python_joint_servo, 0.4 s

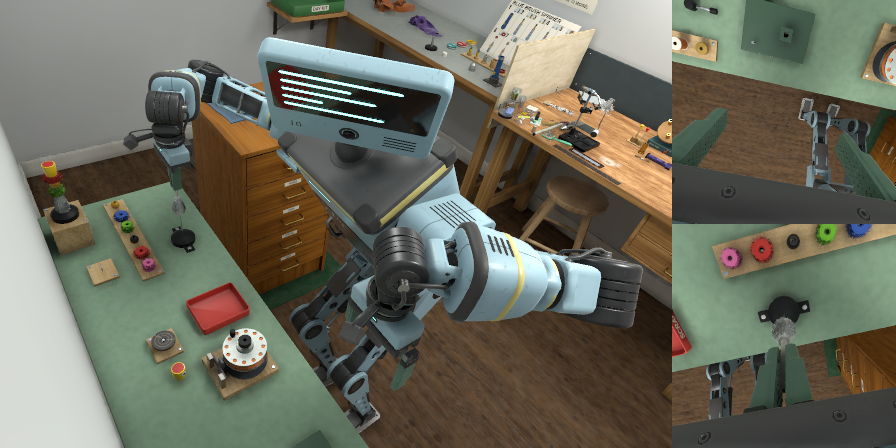R joints 134 65 -83 121 -75 103 -123, 420 -303 193, 0 0 -100, 1 -100 0, 5. L joints 37 120 20 120 129 -95 35, 347 379 296, 0 0 -100, 0 -100 0, 110. Torso joints 350. Base. Camera 705 660 944, -49 -57 -66, -82 57 11
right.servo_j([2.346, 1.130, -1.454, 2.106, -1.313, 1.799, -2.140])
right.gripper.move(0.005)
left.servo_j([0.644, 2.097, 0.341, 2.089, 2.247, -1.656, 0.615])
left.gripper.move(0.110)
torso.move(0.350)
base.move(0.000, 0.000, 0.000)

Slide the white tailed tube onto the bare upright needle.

right.servo_j([2.254, 1.156, -1.485, 2.152, -1.405, 1.718, -2.141])
right.gripper.move(0.000)
